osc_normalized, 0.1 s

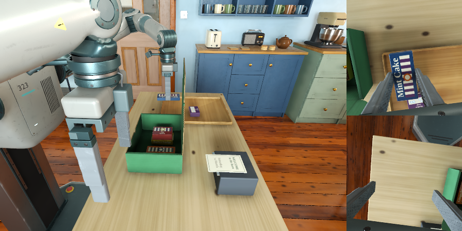R 491 -310 236, 0 0 -100, 0 100 0, 128. L 546 277 124, 1 1 -100, -7 100 1, 49. Base. Camera 615 -571 497, -4 87 -50, 100 5 1

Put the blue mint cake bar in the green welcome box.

[0.000, 0.000, 0.000, 0.000, 0.000, 0.000, -1.00, -0.008, -0.144, 0.001, 0.000, 0.000, 0.000, 0.26, 0.000, 0.000, 0.000]
